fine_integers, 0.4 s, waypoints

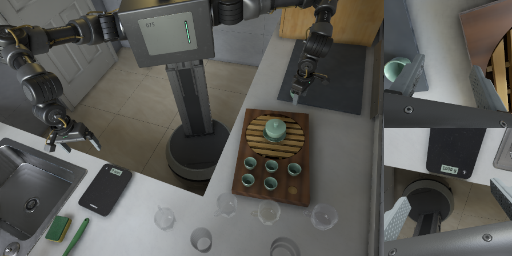R 550 -343 297, 0 0 -100, 0 -100 0, 110. L 250 543 105, 1 0 -100, 70 -71 0, 62. Base. Camera 1072 175 1010, -62 -12 -78, 1 99 -16
54975,-34316,29656,-31409,3,19,11000,25043,54277,10510,29048,11935,101,6220,0,0,0

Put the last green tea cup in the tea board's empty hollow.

54983,-34322,29688,-31413,0,7,11000,15170,55970,9714,29041,11942,47,6220,-1,0,-2
